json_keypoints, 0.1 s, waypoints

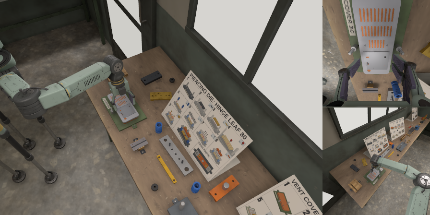R 767 -63 891, 11 -18 -98, 87 50 0, 82. Base. Camera 921 -778 1892, 3 57 -82, 100 -2 3
{"arm": {"points": [754.2, -41.9, 1008.0, 722.8, -89.0, 890.5, 811.4, -38.0, 890.9]}, "base": [0.0, 0.0, 0.000]}

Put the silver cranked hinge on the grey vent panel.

{"arm": {"points": [736.7, -36.3, 1045.2, 718.6, -77.0, 922.6, 805.1, -24.1, 934.9]}, "base": [0.1, -0.2, 0.000]}
